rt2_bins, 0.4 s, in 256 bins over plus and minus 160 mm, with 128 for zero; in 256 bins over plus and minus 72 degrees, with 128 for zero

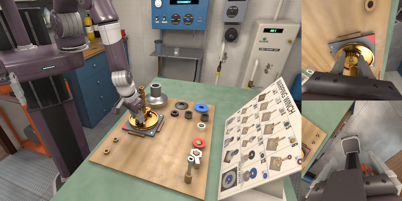R 344 -67 292, 0 0 -100, 0 -100 0, 94. L 354 351 80, -6 25 -97, -97 -24 0, 37. Base. Camera 910 112 548, -74 41 -53, 50 87 -3

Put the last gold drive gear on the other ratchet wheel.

0 128 128 128 128 128 128 0 128 128 123 128 128 128 181 128 128 128
